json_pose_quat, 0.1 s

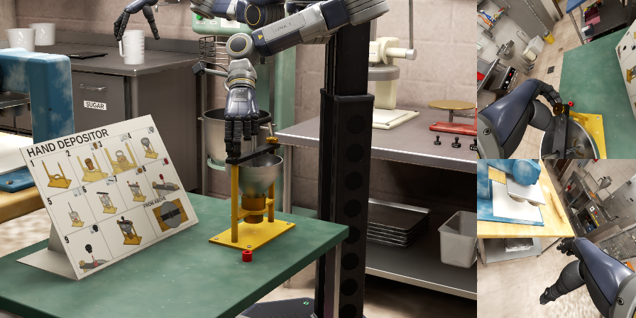R 483 -239 1198, 0 0 -100, 100 0 0, 96, tips 15 -12 123, 21 106 124, 4 106 125, -13 107 122, -28 104 102. L 363 494 1011, -1 0 -100, -29 -96 0, 21, tips 16 -29 124, 24 -64 125, 6 -65 124, -10 -40 61, -21 -39 56. Base. Camera 764 2041 1419, -25 -93 -26, -97 26 0
{"right": {"position": [0.483, -0.239, 1.198], "rotation": [0.001, 0.708, 0.706, 0.001], "gripper": 0.096, "thumb": [0.015, -0.012, 0.123], "index": [0.021, 0.106, 0.124], "middle": [0.004, 0.106, 0.125], "ring": [-0.013, 0.107, 0.122], "little": [-0.028, 0.104, 0.102]}, "left": {"position": [0.363, 0.494, 1.011], "rotation": [0.002, 0.989, -0.149, -0.003], "gripper": 0.021, "thumb": [0.016, -0.029, 0.124], "index": [0.024, -0.064, 0.125], "middle": [0.006, -0.065, 0.124], "ring": [-0.010, -0.040, 0.061], "little": [-0.021, -0.039, 0.056]}, "base": [0.000, 0.000, 0.000]}

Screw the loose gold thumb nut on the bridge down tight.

{"right": {"position": [0.483, -0.239, 1.197], "rotation": [0.001, 0.708, 0.706, 0.000]}, "left": {"position": [0.363, 0.495, 1.012], "rotation": [-0.003, 0.936, -0.351, 0.001], "gripper": 0.006, "thumb": [0.016, -0.048, 0.118], "index": [0.023, -0.056, 0.122], "middle": [0.006, -0.056, 0.121], "ring": [-0.010, -0.040, 0.058], "little": [-0.021, -0.039, 0.054]}}
